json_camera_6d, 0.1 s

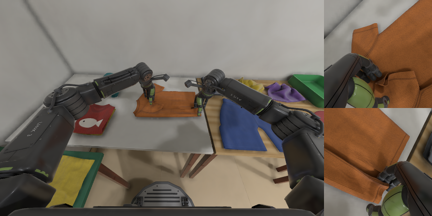R 202 19 638, -3 92 39, 6 -39 92, 43, tips 15 18 125, 20 76 125, 4 76 125, -13 76 122, -28 78 109. L -63 -46 686, -1 85 53, -6 52 -85, 42, tips 15 -18 125, 21 -75 126, 4 -75 125, -13 -76 121, -27 -77 109. Base. Camera 1299, 0 -66 -75
{"right": {"position": [0.202, 0.019, 0.638], "rotation": [-0.998, -0.050, 0.048, 0.063, -0.386, 0.920], "gripper": 0.043, "thumb": [0.015, 0.018, 0.125], "index": [0.020, 0.076, 0.125], "middle": [0.004, 0.076, 0.125], "ring": [-0.013, 0.076, 0.122], "little": [-0.028, 0.078, 0.109]}, "left": {"position": [-0.063, -0.046, 0.686], "rotation": [0.998, 0.045, -0.047, -0.064, 0.524, -0.849], "gripper": 0.042, "thumb": [0.015, -0.018, 0.125], "index": [0.021, -0.075, 0.126], "middle": [0.004, -0.075, 0.125], "ring": [-0.013, -0.076, 0.121], "little": [-0.027, -0.077, 0.109]}, "base": [0.000, 0.000, 0.000]}

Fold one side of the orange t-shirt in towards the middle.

{"right": {"position": [0.201, 0.018, 0.640], "rotation": [-0.998, -0.050, 0.048, 0.063, -0.385, 0.921], "gripper": 0.044, "thumb": [0.015, 0.019, 0.125], "index": [0.021, 0.079, 0.126], "middle": [0.004, 0.077, 0.126], "ring": [-0.013, 0.075, 0.122], "little": [-0.028, 0.078, 0.109]}, "left": {"position": [-0.062, -0.048, 0.686], "rotation": [0.998, 0.046, -0.048, -0.065, 0.525, -0.849], "gripper": 0.042, "thumb": [0.015, -0.018, 0.124], "index": [0.021, -0.076, 0.125], "middle": [0.004, -0.076, 0.125], "ring": [-0.013, -0.076, 0.121], "little": [-0.027, -0.077, 0.109]}, "base": [0.000, 0.000, 0.000]}
